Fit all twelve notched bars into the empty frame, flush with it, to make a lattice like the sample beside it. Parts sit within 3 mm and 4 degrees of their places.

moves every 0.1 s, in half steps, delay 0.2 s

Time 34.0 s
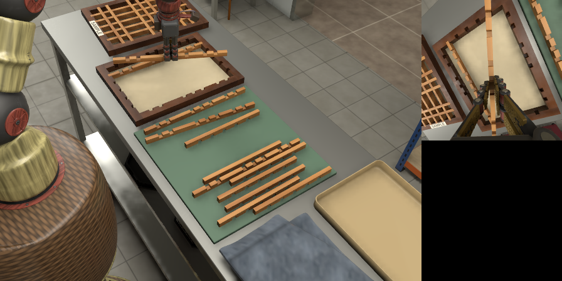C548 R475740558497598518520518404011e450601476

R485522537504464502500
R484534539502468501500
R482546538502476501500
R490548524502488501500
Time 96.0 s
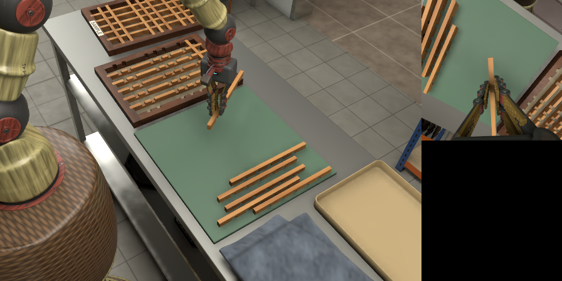C548 R514738495503600499405503532011e470589452

R495502590502464492500
R493502589502462492500
R493504587502462492500
R493504587503464490500
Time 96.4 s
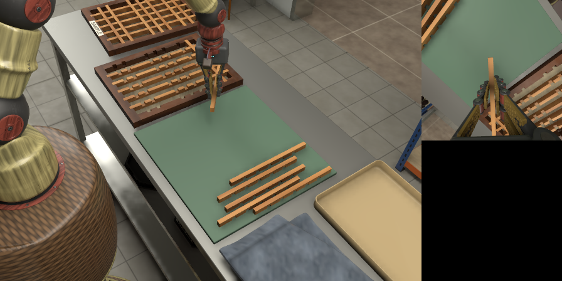C548 R512738515509600500400509504011e466593462

R493504587503464490500
R493508589504462493500
R494512588503462495500
R494518588505462496500
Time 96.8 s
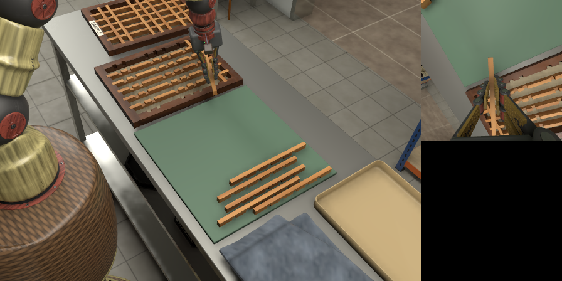C548 R510739534515599504404515477011e463598470

R494524585505464496500
R495538574504472497500
R497548562504482497500
R502548535503492499500
